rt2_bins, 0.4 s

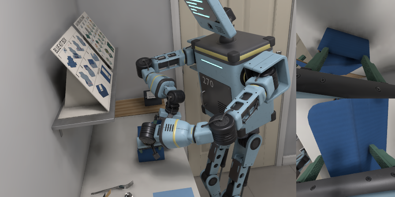R 372 -45 963, 34 -13 -93, 87 -33 36, 110. L 493 40 953, -20 -54 -82, 95 -32 -2, 80. Base. Camera 881 1090 1759, -33 -84 -43, -91 41 -11

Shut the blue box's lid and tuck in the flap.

0 134 126 147 140 157 129 0 128 128 128 128 128 128 70 128 128 128
